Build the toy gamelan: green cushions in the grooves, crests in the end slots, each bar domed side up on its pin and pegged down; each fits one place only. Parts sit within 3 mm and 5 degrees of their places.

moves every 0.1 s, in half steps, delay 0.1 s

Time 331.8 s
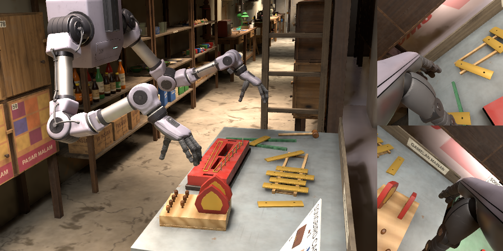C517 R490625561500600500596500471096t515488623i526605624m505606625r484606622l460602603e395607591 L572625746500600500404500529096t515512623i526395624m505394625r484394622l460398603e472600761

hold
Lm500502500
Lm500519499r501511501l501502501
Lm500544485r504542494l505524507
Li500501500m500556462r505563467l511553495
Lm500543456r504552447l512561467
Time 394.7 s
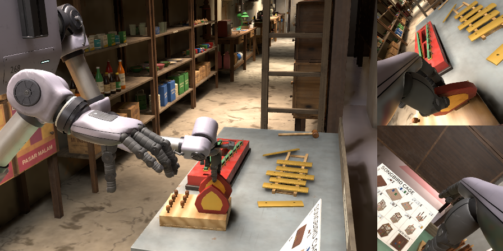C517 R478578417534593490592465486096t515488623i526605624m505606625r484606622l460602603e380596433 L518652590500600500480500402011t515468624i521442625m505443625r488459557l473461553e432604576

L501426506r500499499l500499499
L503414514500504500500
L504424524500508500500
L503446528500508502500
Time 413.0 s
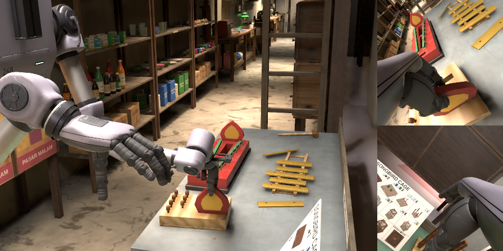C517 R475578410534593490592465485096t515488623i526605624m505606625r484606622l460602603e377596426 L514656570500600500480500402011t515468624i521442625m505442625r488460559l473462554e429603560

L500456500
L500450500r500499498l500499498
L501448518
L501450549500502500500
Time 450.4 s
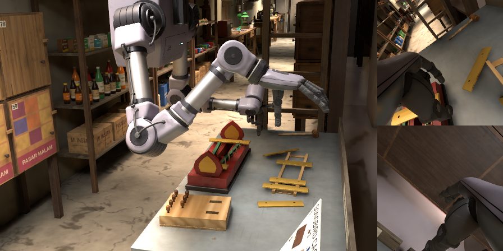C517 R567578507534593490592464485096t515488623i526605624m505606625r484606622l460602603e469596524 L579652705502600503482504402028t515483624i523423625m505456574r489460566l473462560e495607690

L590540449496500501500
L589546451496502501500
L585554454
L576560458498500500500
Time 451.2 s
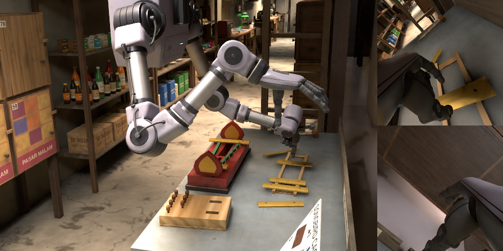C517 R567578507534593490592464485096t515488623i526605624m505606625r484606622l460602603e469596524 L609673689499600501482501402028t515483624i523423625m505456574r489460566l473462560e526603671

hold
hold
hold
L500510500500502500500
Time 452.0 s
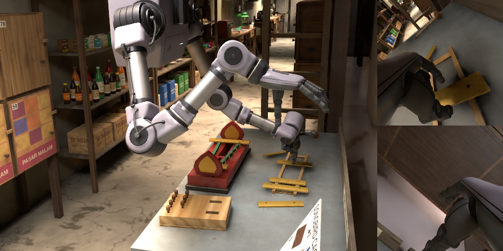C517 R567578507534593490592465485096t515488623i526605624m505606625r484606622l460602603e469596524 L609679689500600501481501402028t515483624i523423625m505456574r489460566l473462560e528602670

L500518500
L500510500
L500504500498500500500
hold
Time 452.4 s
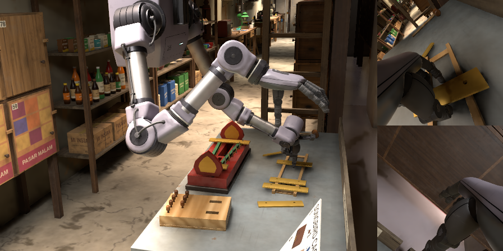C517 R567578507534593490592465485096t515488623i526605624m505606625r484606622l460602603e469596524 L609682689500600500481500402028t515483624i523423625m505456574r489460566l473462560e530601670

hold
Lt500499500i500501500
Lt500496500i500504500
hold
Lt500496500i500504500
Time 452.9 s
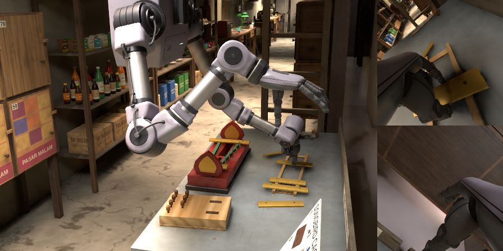C517 R567578507534593490592465485096t515488623i526605624m505606625r484606622l460602603e469596524 L610682689500600500481500402025t515481624i523426625m505456574r489460566l473462560e529601670

Lt500501500i500504500
Li500504500
Lt500499500i500499500
Lt501486498i499512497m500500499r500500499l500500499
Lt502472493i498524492m500500497r500500497l500500497
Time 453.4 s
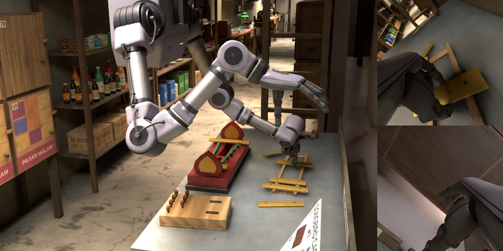C517 R567578507534593490592465485096t515488623i526605624m505606625r484606622l460602603e469596524 L610682689500600500481500402024t515482624i523429625m505456574r489460566l473462560e530601670

Lt503465488i497532487
Lm500500497r500500497
Lt505466488i497533486m500500497r500500497l500500498
Lt507466489m500500497l500500498
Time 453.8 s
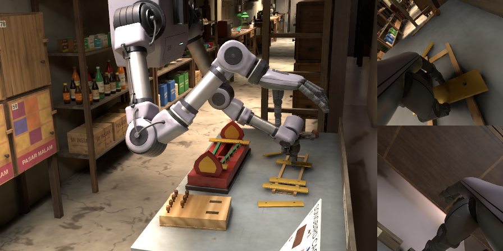C517 R567578507534593490592465485096t515488623i526605624m505606625r484606622l460602603e469596524 L609682689500600500481500402019t512477624i523430625m505456571r489460563l473462557e530601670

Lm500500497r500500497l500500498
Lt508466488m500500497r500499497l500500498
L500496500
L498478500m500500497r500499498l500499498
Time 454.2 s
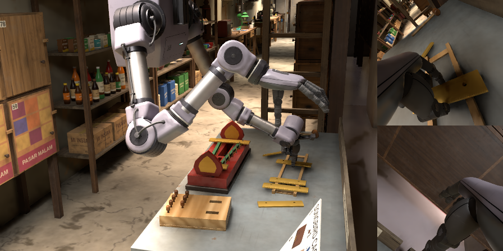C517 R567578507534593490592465485096t515488623i526605624m505606625r484606622l460602603e469596524 L609682689500600500481500402019t512477624i523430625m505456567r488459558l473462554e529601670

L494454503
L480432514
L460418526t509466488m500499498r500499499l500499498
L438422538
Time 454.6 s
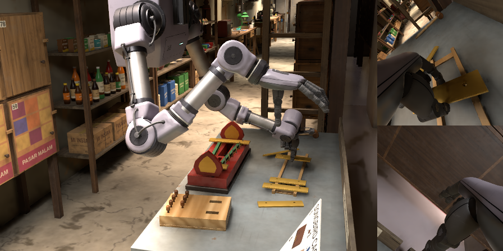C517 R567577507534593490592464485096t515488623i526605624m505606625r484606622l460602603e469596524 L606671691500600500481500402019t512478624i523430625m505456564r488459557l473461552e520605675

L423434545500498500500
L414450550
L412462553
L423474547
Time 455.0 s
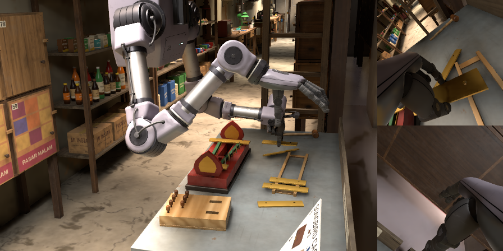C517 R567578507534593490592465485096t515488623i526605624m505606625r484606622l460602603e469596524 L590659700501600500482500402020t514478624i523430625m505455563r488458556l472460551e501608687

L438482538
L465490521
hold
hold
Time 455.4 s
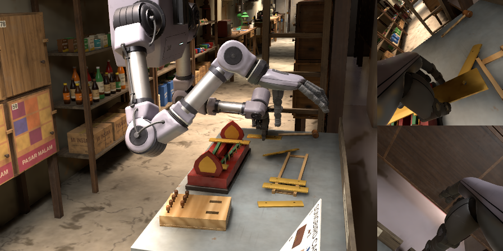C517 R567578507534593490592465485096t515488623i526605624m505606625r484606622l460602603e469596524 L579656706500600500481500402020t514478624i523430625m505455563r488458556l472460551e493607694

hold
hold
hold
B500496500
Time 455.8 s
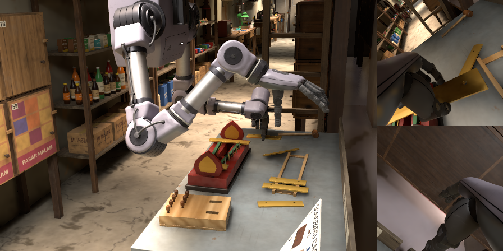C517 R567578507534593490592465485096t515488623i526605624m505606625r484606622l460602603e469596524 L579656706500600500482500402020t514478624i523430625m505455563r488458556l472460551e493607694

B498487500
B496473500
L497500496 B494459500
B493447500
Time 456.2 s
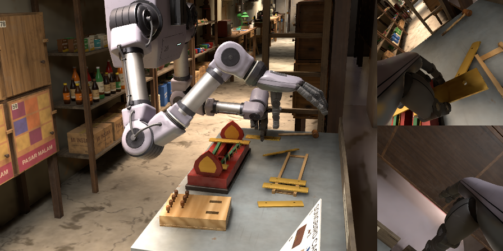C517 R564578501534593490592465485096t515488623i526605624m505606625r484606622l460602603e467596520 L576656700500600500482500402020t514478624i523430625m505455563r488458556l472460551e491607689

B492441499
B491439499
Lt508465488r500499499l500499500 B491438500
B492444500
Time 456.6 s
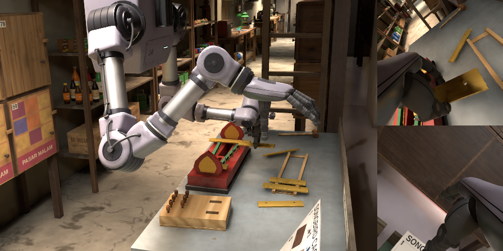C517 R553578478534593490592465485096t515488623i526605624m505606625r484606622l460602603e456596498 L565656677500600500481500402020t514478624i523430625m505455563r488458556l472460551e480607668

B493451500
B495464499
B496477500
B498491500
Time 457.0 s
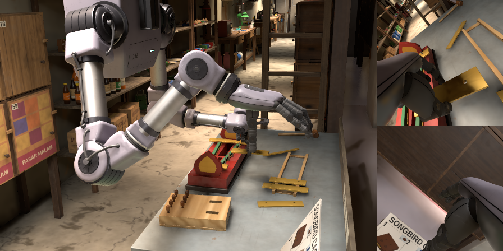C517 R544577459534593490592465485096t515488623i526605624m505606625r484606622l460602603e446596477 L556656658500600500481500402020t515478624i523430625m505455563r488457555l472460551e470607647

hold
hold
hold
hold
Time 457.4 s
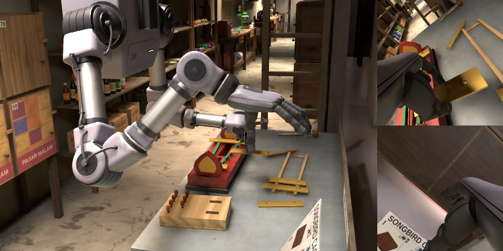C517 R544578460534593490592465485096t515488623i526605624m505606625r484606622l460602603e446596477 L556656659500600500481500402020t515478624i523430625m505455563r488457555l472460551e470607647

hold
L498496502
L482494511
L462492523
L443492535500498500500
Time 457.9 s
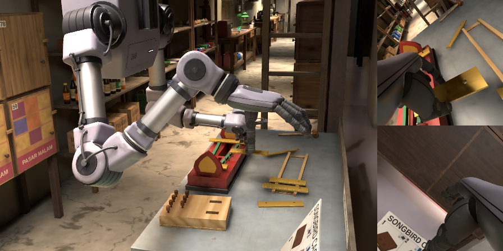C517 R544577460534593490592464485096t515488623i526605624m505606625r484606622l460602603e446596477 L554656660500600500481500402020t515478624i523430625m505455563r488457555l472460551e466606650

L432494541
L423496547
L420500549
L425504546500498500500
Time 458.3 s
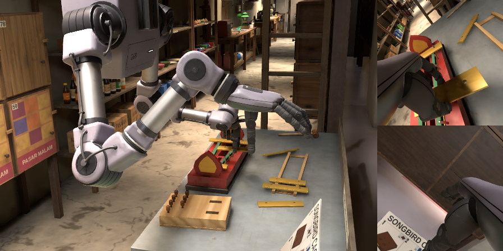C517 R544578460534593490592465485096t515488623i526605624m505606625r484606622l460602603e446596477 L539655669500600500482500402020t516478624i523430625m505455563r488457555l472460551e452599663

L436510538
L456514526
L471516520
L488510510
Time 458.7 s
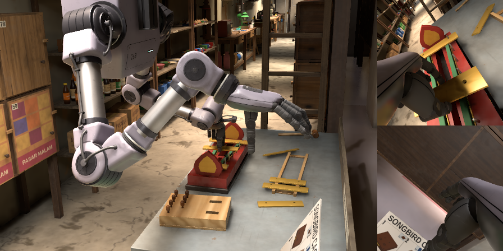C517 R544578460534593490592465485096t515488623i526605624m505606625r484606622l460602603e446596477 L527658676500600500483500401020t516478624i523430625m505455563r488457555l472460551e444592671

hold
hold
hold
hold
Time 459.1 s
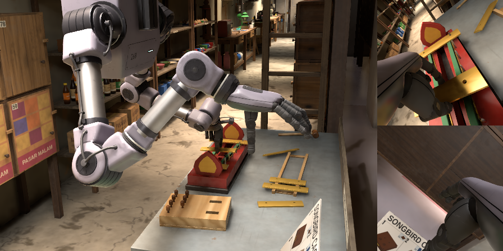C517 R544578460534593490592465485096t515488623i526605624m505606625r484606622l460602603e446596477 L526659676500600500483500401020t516478624i523430625m505455563r488457555l472460551e444592671

L500498502t505465487
hold
L500496502
hold
hold
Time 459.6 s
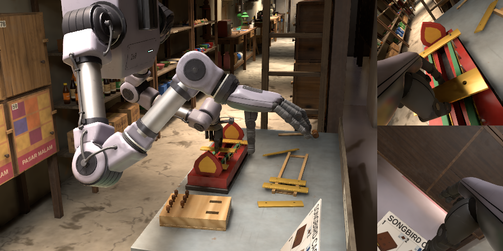C517 R544578460534593490592465485096t515488623i526605624m505606625r484606622l460602603e446596477 L526659677500600500483500401020t514478624i523430625m505455563r488457555l472460551e444591671

hold
L502506500500496502500
L502512500501494504500
L502512498501496504500
L502508500500498502500
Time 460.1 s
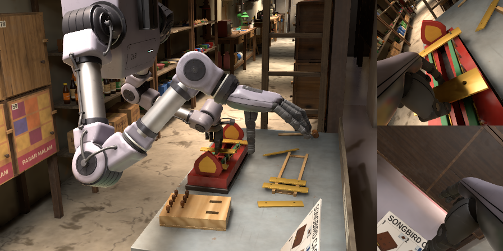C517 R544578460534593490592465485096t515488623i526605624m505606625r484606622l460602603e446596477 L526660677499600500485500401020t514478624i523430625m505455563r488457555l472460551e445593670

L500506500
L500504498
L502502500
hold
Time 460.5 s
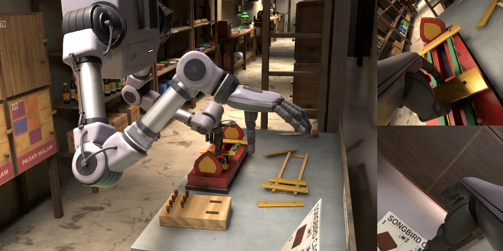C517 R544578460534593490592465485096t515488623i526605624m505606625r484606622l460602603e446596477 L526662676498600500486500401020t514478624i523430625m505455563r488457555l472460551e446594668

L503500504
L501502504
L498502502
L498502500
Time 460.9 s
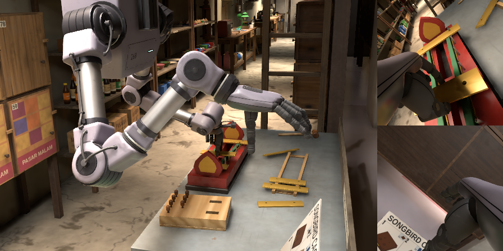C517 R544578460534593490592465485096t515488623i526605624m505606625r484606622l460602603e446596477 L526663677498600500486500401020t513478624i523430625m505455563r488457555l472460551e446594668

L498504500t508465488
L502508500
L502508500
L502508500
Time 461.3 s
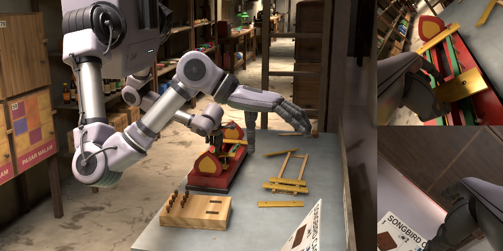C517 R544578460534593490592465485096t515488623i526605624m505606625r484606622l460602603e446596477 L526665677498600500486500401020t514478624i523430625m505455563r488457555l472460551e446595667

L500508500
L500506500
hold
hold
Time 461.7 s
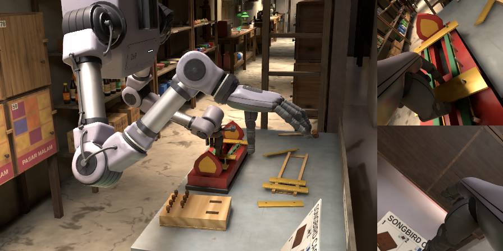C517 R544578460534593490592465485096t515488623i526605624m505606625r484606622l460602603e446596477 L526667676498600500486500401020t514478624i523430625m505455563r488457555l472460551e446595666

hold
L500502502t504482496i498518495
Lt500501500i500501500
Li500499500
Li500499500
Lt500499500i500499500
Lt501500500i500499500
L500498500t501503500i501496500
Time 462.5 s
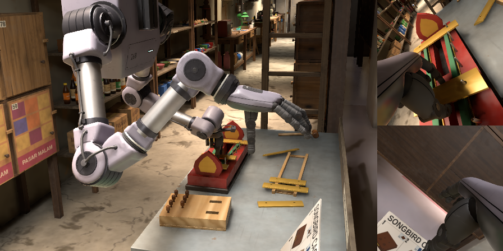C517 R544578460534593490592465485096t515488623i526605624m505606625r484606622l460602603e446596477 L526667677498600500486500401024t514481624i523428625m505455563r488457555l472460551e446595666

L500478500
L504458497t500503499i500498500
L525448479t500501500m500501505r500502504l500502503
L549450458500502500500i500501500m500502507r500501505l500501504
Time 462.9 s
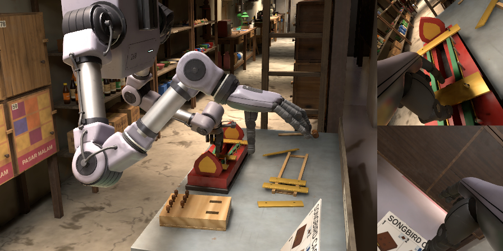C517 R544578460534593490592465485096t515488623i526605624m505606625r484606622l460602603e446596477 L528660675498600500486500401029t515484624i523425625m505455564r488457556l472460551e447595668

L572466440t500499500m500502508r500500506l500501504
L583482430500502500500t500498500m500500506r500501506l500501505
L586496427500502500500m500499504
L584502428500504498500r500502504l500501504
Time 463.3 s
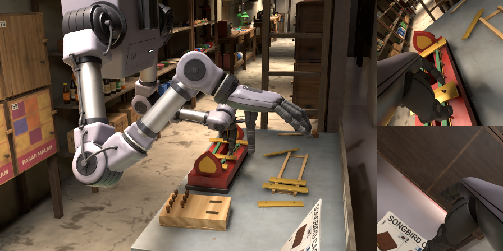C517 R544578460534593490592464485096t515488623i526605624m505606625r484606622l460602603e446596477 L544655662498600500485500401026t515483624i523426625m505457573r489459564l473462557e460605651

L572506440i500499500m500500502
L555506455
L534504473
hold
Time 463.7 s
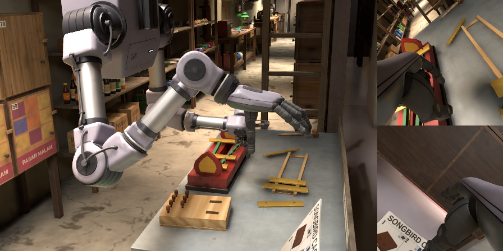C517 R544578460534593490592464485096t515488623i526605624m505606625r484606622l460602603e446596477 L556656652499600500484500401026t515482624i523425625m505457574r489460566l473462559e470608640

hold
L498500500
hold
Lt500503501i500496501
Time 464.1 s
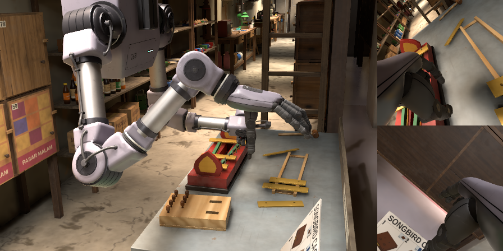C517 R544578460534593490592464485096t515488623i526605624m505606625r484606622l460602603e446596477 L557656652499600500483500401026t515482624i523425625m505457574r489460566l473462559e472608639

Lt500512502i501486502
Lt500522501i502477501
Lt500525498i502476498
Lt501518497i502484497
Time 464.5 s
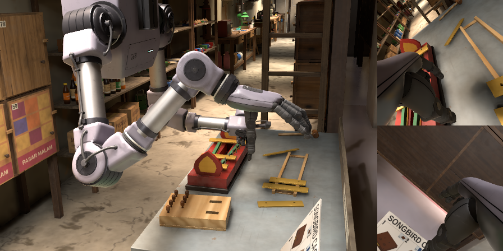C517 R544578460534593490592465485096t515488623i526605624m505606625r484606622l460602603e446596477 L556656652499600500483500401052t515499626i525406627m505457574r489460566l473462559e471608639

hold
Lt500504499
hold
L504500497t500499500i500502500
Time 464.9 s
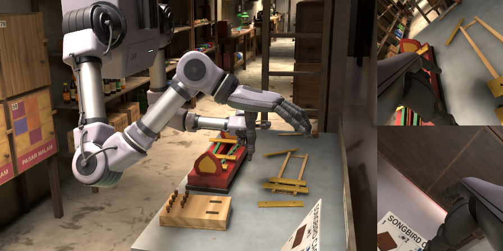C517 R544578460534593490592465485096t515488623i526605624m505606625r484606622l460602603e446596477 L556656652499600500483500401071t515512623i526396625m505457574r489460566l473462559e471608639

L521504482t500495501i499506501
L542510464500502500500t500491501i499509500
L564516448t500489501i499508499
L576522437500502498500t500489501
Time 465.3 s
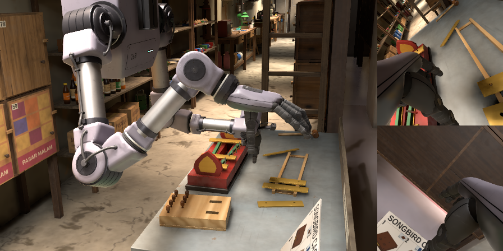C517 R544578460534593490592465485096t515488623i526605624m505606625r484606622l460602603e446596477 L564658646499600500483500402058t515505624i525407626m505457574r489460566l473462559e479608632

L583530432500502498500i500505497
L579538433500504498500t500496499i500507493
L570548440t500499496i500510489
L560558448t500495493i500510487
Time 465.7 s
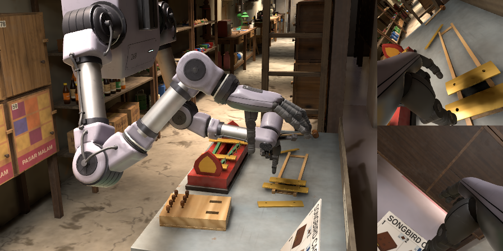C517 R544578460534593490592464485096t515488623i526605624m505606625r484606622l460602603e446596477 L581666632499600500481500402044t515496624i524416619m505457574r489460566l473462559e496605619

L539556466t500492488i500504493
L519550484t500490486i500504495
L506530497t500492492i500501499
Lt500495503i499508497m500500498r500500499l500500499
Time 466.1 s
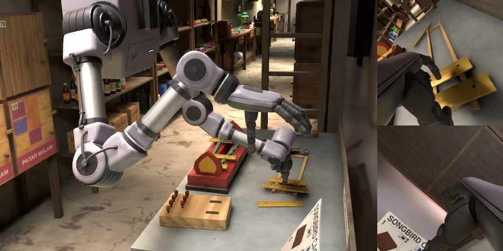C517 R544578460534593490592464485096t515488623i526605624m505606625r484606622l460602603e446596477 L587676627499600500481500402030t516485611i524423610m505457574r489460566l473462559e506601614

L500500500t500501501i500500499m500499500r500500501l500501500
Lt500499498i500501500m500499500
L498502500t501494495i500505498m500500499r500500499l500500499
L498510500t500501497i500500501m500501500r500500499l500499500
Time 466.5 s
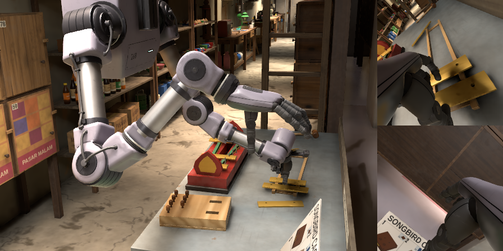C517 R544578460534593490592465485096t515488623i526605624m505606625r484606622l460602603e446596477 L587676627500600500481500402027t516483610i523426609m505456574r489460566l473463559e505601615

L498520502500502500500t500501499i500499500r500500499
L498526502t499502498i500496501m500500501r500500501l500500501
L500528502t500500499
L500524500
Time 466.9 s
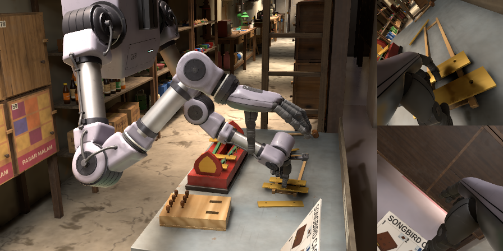C517 R544578460534593490592465485096t515488623i526605624m505606625r484606622l460602603e446596477 L586681628500600500480500402027t515483608i523425609m505457574r489460566l473462560e507600614

L500518500
L500510500
hold
hold
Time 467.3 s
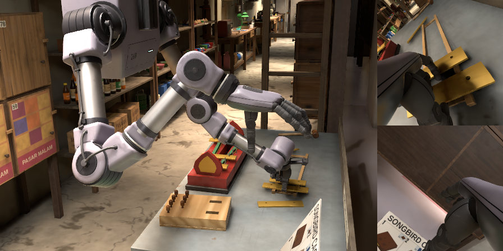C517 R544578460534593490592465485096t515488623i526605624m505606625r484606622l460602603e446596477 L586684628500600500480500402027t516483608i523425609m505456574r489460566l473462560e509599614

Lt500496500i500502500
Lt500493500i500505500
hold
Li500505500
Lt500502500i500502500
